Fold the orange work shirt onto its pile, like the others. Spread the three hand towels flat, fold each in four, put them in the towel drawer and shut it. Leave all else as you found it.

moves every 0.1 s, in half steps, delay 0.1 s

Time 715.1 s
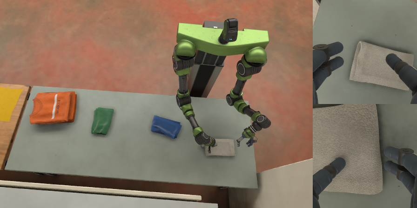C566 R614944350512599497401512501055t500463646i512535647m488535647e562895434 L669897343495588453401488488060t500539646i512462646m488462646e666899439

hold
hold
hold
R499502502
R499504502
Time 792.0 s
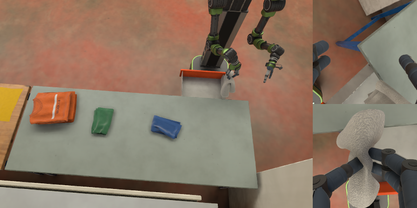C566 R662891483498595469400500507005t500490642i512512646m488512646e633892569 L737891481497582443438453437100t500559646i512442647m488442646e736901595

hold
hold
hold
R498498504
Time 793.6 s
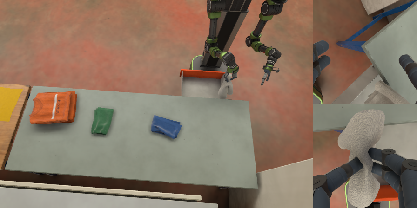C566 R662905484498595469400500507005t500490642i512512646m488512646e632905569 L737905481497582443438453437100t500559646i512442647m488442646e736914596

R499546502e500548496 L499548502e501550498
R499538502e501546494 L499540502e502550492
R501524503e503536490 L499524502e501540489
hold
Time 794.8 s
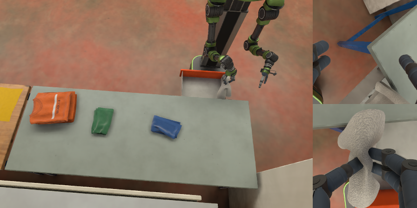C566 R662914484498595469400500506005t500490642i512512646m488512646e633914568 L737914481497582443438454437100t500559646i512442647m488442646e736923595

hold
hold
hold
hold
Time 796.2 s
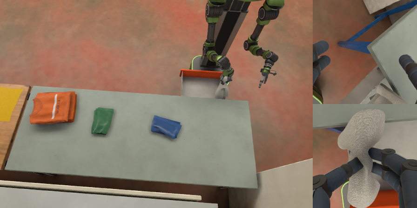C566 R655916484498595469400500506005t500490642i512512646m488512646e630915570 L737914481497582443438453437100t500559646i512442647m488442646e736923595

R509532496
R523524495
R534514496
R540506494500500500500
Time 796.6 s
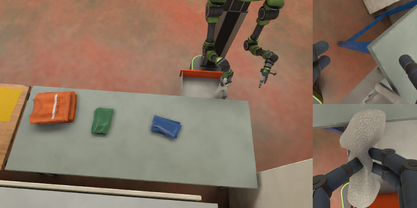C566 R659921483498595469400500506005t500490642i512512646m488512646e631916572 L737914481497582443438454437100t500559646i512442647m488442646e736923595

R540502494
R534502496
R526502498
hold
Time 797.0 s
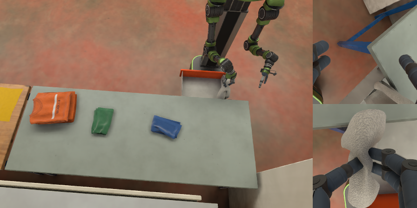C566 R665922481498595470400500507005t500490642i512512646m488512646e633915571 L737914481497582443438453437100t500559646i512442647m488442646e736923595

R506500501
hold
hold
hold
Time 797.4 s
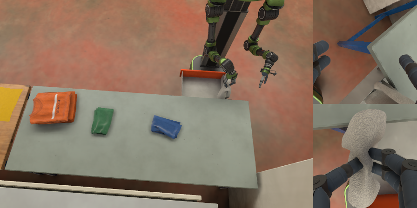C566 R666922481498595469400500506005t500490642i512512646m488512646e633915571 L737914481497582443438453437100t500559646i512442647m488442646e736923595

hold
R489502503
R477508504499500497500
R460516506
R449522506500498496500
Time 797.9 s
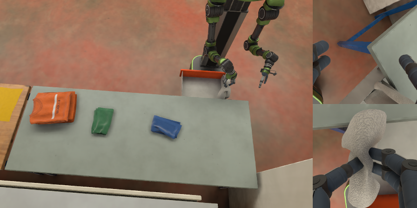C566 R664923481499595469400501507005t500490642i512512646m488512646e632916572 L737914481497582443438453437100t500559646i512442647m488442646e736923595

R443526505500498496500
R441528504500498496500
R443530505500498496500
R444532506498498495500
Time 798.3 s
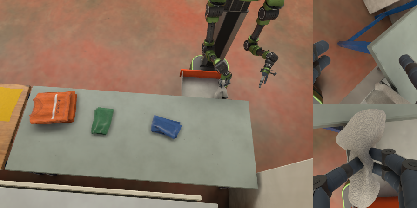C566 R654928482502595469400504506005t500490642i512512646m488512646e628918576 L737914481497582443438453437100t500559646i512442647m488442646e736923595

R446538507499496493500t500519491
R449542506499496493500
R451542505499496493500
R454546505499498490500
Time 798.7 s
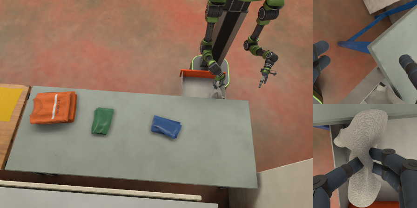C566 R644935483506595469400508504005t500491642i512512646m488512646e624919580 L737914481497582443438453437100t500559646i512442647m488442646e736923595

R454546505499498490500t500519490
R454546505499498490500
R456546506499496493500
R457546504499496493500
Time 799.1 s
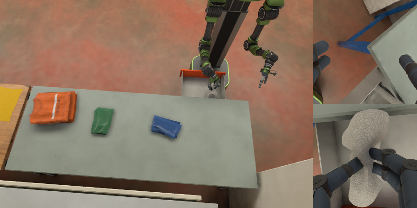C566 R636944483513594469401514502005t500490642i512512646m488512646e622920583 L737914481497582443438453437100t500559646i512442647m488442646e736923595

R457546504500496491500
R454548505499496490500
R456548506499496490500
R456548506499498490500
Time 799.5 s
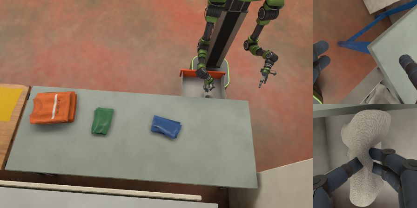C566 R628952484519593469402520500005t500490642i512512646m488512646e619920584 L737914481497582443438453437100t500559646i512442647m488442646e736923595

R457546504500498491500
R457546504500496491500
R457548504498496492500
R457548504498496492500
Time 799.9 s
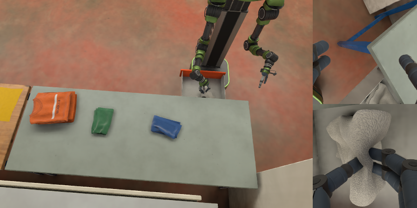C566 R621961484525592469403525498005t500490642i512512646m488512646e616920583 L737914481497582443438453437100t500559646i512442647m488442646e736923595

R457548504499498490500
R457548504500498491500
R457548504500496491500
R459546505499496493500i500482492
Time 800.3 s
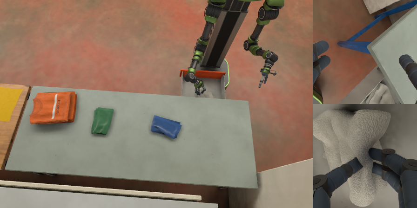C566 R613970485531590469405531496005t500490643i512512646m488512646e613918580 L737914481497582443438453437100t500559646i512442647m488442646e736923595

R465538506499498493500
R473528503498498495500
R485516503
hold
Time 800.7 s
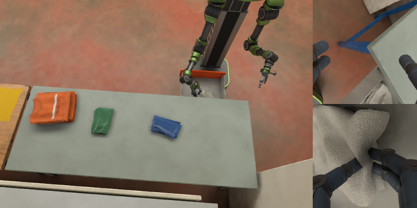C566 R607977485535588469407535495005t500490643i512512646m488512646e609917577 L737914481497582443438454437100t500559646i512442647m488442646e736923595

hold
R501498503500500500500
hold
hold
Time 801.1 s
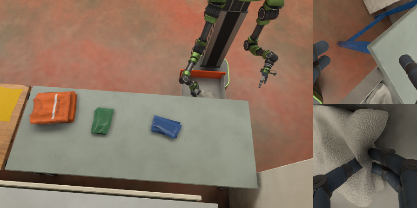C566 R607977485535588469407535495005t500490643i512512646m488512646e609917577 L737914481497582443438454437100t500559646i512442647m488442646e736923595

hold
R502500501
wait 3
R499498502
R495500502
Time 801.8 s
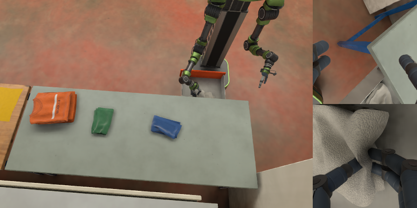C566 R607978485535588469407535495005t500490643i512512646m488512646e609917577 L737914481497582443438454437100t500559646i512442647m488442646e736923595

R490502501
R488502500501500503500
R487504502
R489504503
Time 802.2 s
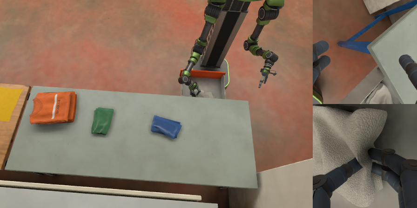C566 R605978485534589469406534495005t500490643i512512646m488512646e608916577 L737914481497582443438454437100t500559646i512442647m488442646e736923595

R489504503499500502500
R487502502
R487502502501502503500
R487502502501502503500
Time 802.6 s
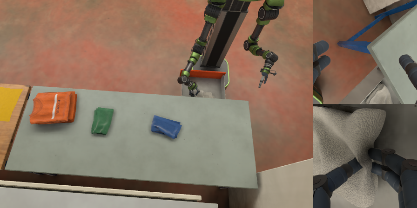C566 R603979486533589469406533495005t500490643i512512646m488512646e608916576 L737914481497582443438454437100t500559646i512442647m488442646e736923595

R487502502
R487502502499500502500
R487504502499500502500
R490504501500500504500
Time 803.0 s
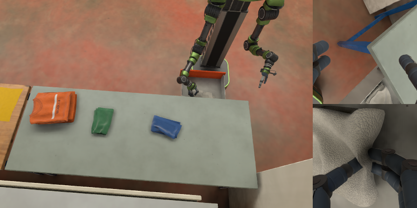C566 R600980486532590469405532496005t500490643i512512646m488512646e607916576 L737914481497582443438454437100t500559646i512442647m488442646e736923595

R490502501
hold
hold
hold
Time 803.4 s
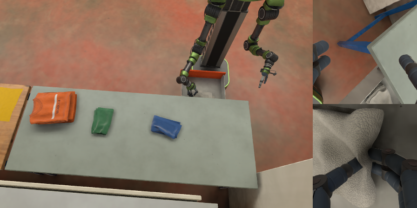C566 R599980486530590469405531496005t500490643i512512646m488512646e607916576 L737914481497582443438454437100t500559646i512442647m488442646e736923595

hold
Rt500517492i500484493m500484493
Rt500508497i500491497m500492497
R499498502t500495502i500502500m500502500
R496498503499502502500t500491503i500506501m500506501
R493498501500502504500t500489502i500508500m500508500
R492500502500502504500t500491501i500507500m500507500
R492498502500502504500t500493500i500506500m500506500
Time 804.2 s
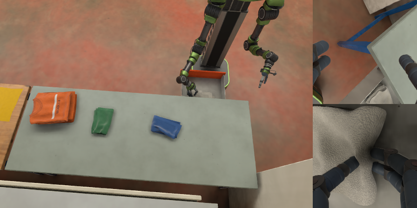C566 R598981486529591469404529497021t500481645i512518647m488518647e607916576 L737914481497582443438454437100t500559646i512442647m488442646e736923595

R492498502500502504500t500498500i500503500m500503500
R490498501501502507500t500498500i500503500m500503500
R490498501
R492498502501502507500t500497500i500503500m500503500
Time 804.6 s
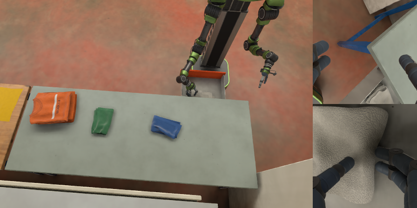C566 R596981486525592469403526498029t500476645i512523647m488523647e607916577 L737914481497582443438454437100t500559646i512442647m488442646e736923595

R492498502
R492500502500502504500t500496500i500503500m500504500
R492500502500502504500m500503500
R492498502499502506500t500496500i500504500m500504500
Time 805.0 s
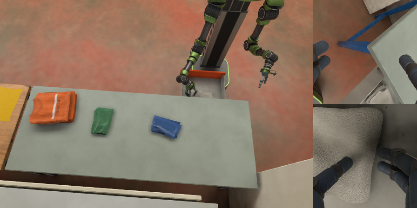C566 R595981486522592469403523499036t500473646i512526647m488526647e607916577 L737914481497582443438454437100t500559646i512442647m488442646e736923595

R492498502501502507500
R493498501
hold
hold
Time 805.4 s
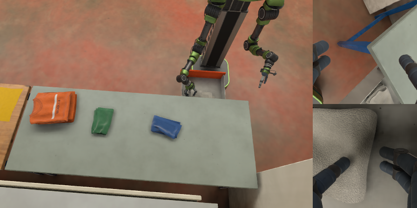C566 R593981486519593469402520500042t500470646i512529647m488529647e607916577 L737914481497582443438454437100t500559646i512442647m488442646e736923595

hold
R501498503
R501494503 L501494503
R501486503e500486500 L501486503e500486500
R501474503e499472497 L501474503e500472500
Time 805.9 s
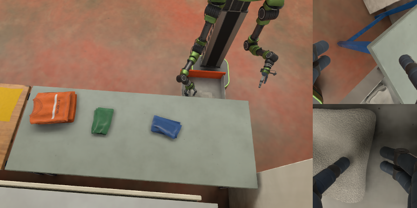C566 R593980486519593469402520500042t500470646i512529647m488529647e607916578 L737913481497582443438454437100t500559646i512442647m488442646e736923595

R499462502e499458497 L501462503e500460500
R499452502e499454497 L501452503e501454498
R500442500e500452500 L499442502e502450492
R502438501e500450500 L500438500e503450490
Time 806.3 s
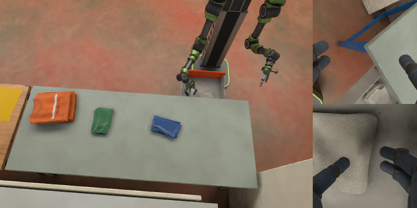C566 R593972486519593469402520500042t500470646i512529647m488529647e607908578 L737905481497582443438453437100t500559646i512442647m488442646e736915595

R502442501e500450500 L502444501e501450494
R501448503e500450500 L501450503e501450498
R501450503e498450499 L501450503e500450500
R501448503e498450499 L501448503e501450498
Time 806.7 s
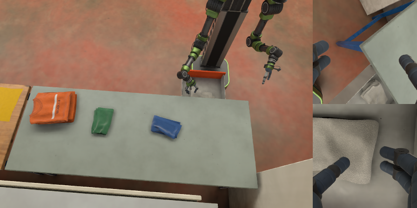C566 R593962486519593469402520500042t500470646i512529647m488529647e607900578 L737895481497582443438453437100t500559646i512442647m488442646e736906594

R502450501e499450497 L501450503e500450500
R502448501e499450497 L501450503e501450498
R502450501e499450497 L501452503e500450500
R499448502e499450497 L501450503e501450498
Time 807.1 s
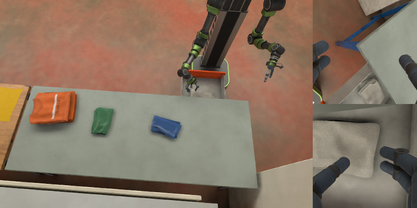C566 R593953486519593469402520500042t500470646i512529647m488529647e607891578 L737886481497582443438454437100t500559646i512442647m488442646e736897594

R499450502e499450497 L501450503e501450498
R499448502e498450499 L501448503e501450498
R501450503e499450497 L502450501e501450498
R501450503e499450497 L502450501e501450498
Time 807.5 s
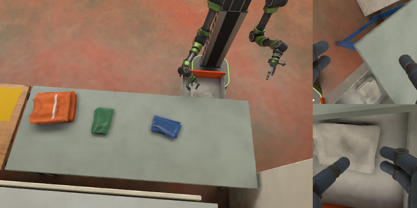C566 R593944486519593469402520500042t500470646i512529647m488529647e607882578 L737877481497582443438454437100t500559646i512442647m488442646e736888594

R501450503e499450497 L502450501e501450498
R502450501e499450497 L501450503e501450498
R502450501e499450497 L499450502e500450500
R502450501e499450497 L499450502e500450500
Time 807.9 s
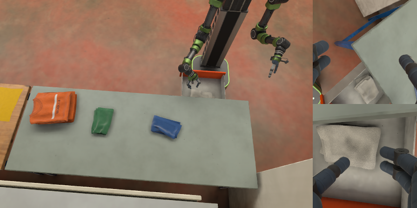C566 R593935486519593469402520500042t500470646i512529647m488529647e607873578 L737868481497582443438454437100t500559646i512442647m488442646e736879594

R501448503e499450497 L501448503e501450498
R501448503e499450497 L501450503e501450498
R501450503e499450497 L501450503e500450500
R501454503e499448497 L501454503e499450502
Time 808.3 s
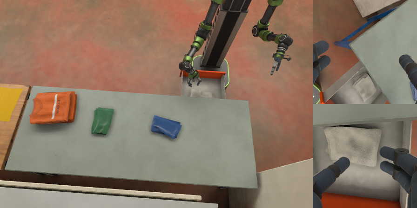C566 R593926486519593469402520500042t500470646i512529647m488529647e607864578 L737859481497582443438454437100t500559646i512442647m488442646e736870594

R499460502e497448496 L501462503e499450506
R500470500e497458496 L501472503e499460506
R500482500e497476496 L501482503e499476502
hold
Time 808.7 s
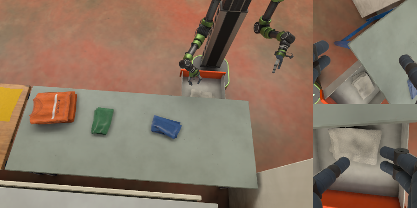C566 R593921486519593469402520500042t500470646i512529647m488529647e607856577 L737854481497582443438454436100t500559646i512442647m488442646e736863595

hold
R501496503
R501496503 B500498500
B501493500
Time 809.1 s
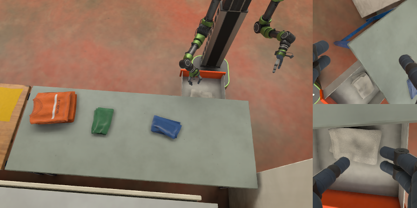C566 R593921486519593469402520500042t500470646i512529647m488529647e607856578 L737854481497582443438454437100t500559646i512442647m488442646e736863595

B501486500
B502480500
B502473499
B503467499
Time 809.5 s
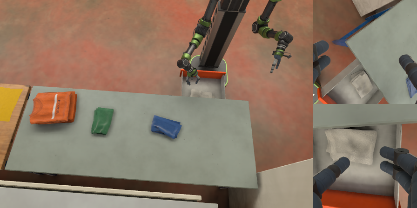C566 R585921486518593469402519500042t500470646i512529647m488529647e599856577 L729854481497582443438453437100t500559646i512442647m488442646e727863595

B504462500
B505457500
B505452499
B505447499
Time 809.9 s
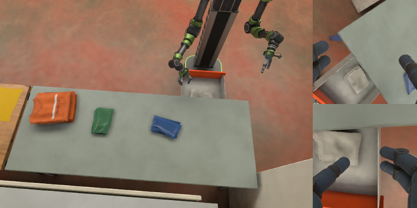C566 R565921486518593469402520501042t500470646i512529647m488529647e580856577 L710854480497582443438453437100t500559646i512442647m488442646e709863594

B505443499
B506440499
B506438499
B506436499
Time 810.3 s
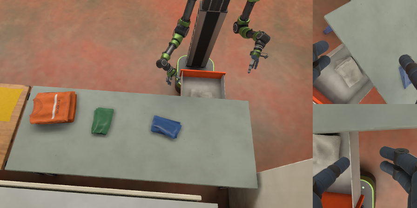C566 R538921485519593469402520501042t500470646i512529647m488529647e553856577 L682854479497582443438453437100t500559646i512442647m488442646e682863594

B506434499
B507433500
B507433500
B507434499
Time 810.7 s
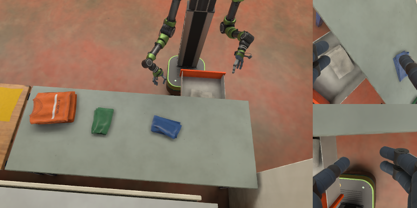C566 R509921485519593469402520501042t500470646i512529647m488529647e524856576 L653854479497582443438454437100t500559646i512442647m488442646e652863593

B506435499
B506437499
B506440499
B506443499
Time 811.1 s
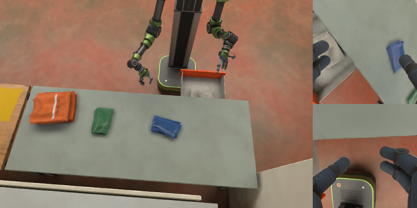C566 R480921485519593469402520501042t500470646i512529647m488529647e495856576 L623853478497582443438454437100t500559646i512442647m488442646e624863592

B505446499
B504450499
B504456500
B504461500
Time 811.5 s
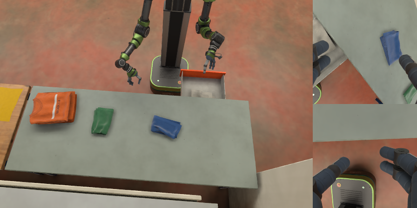C566 R457921484519593469402520501042t500470646i512529647m488529647e473856576 L601853477497582443437454437100t500559646i512442647m488442646e602863592

B504466499
B503472499
B502479500
B501485500
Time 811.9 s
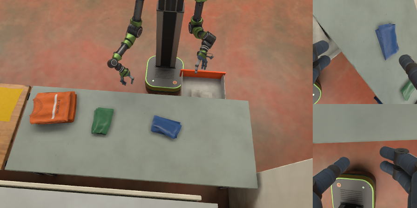C566 R444921484519593469402520502042t500470646i512529647m488529647e460856576 L588854477497582443437454437100t500559646i512442647m488442646e589863591

B501491500
B502496500
B506496500
B514492500
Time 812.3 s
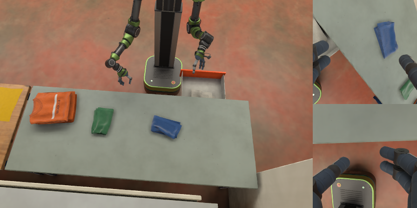C566 R442920484518593468402520502042t500470646i512529647m488529647e457856575 L586853477496582443437453437100t500559646i512442647m488442646e586863590

B523486500
B531480500
B538475500
B544472500
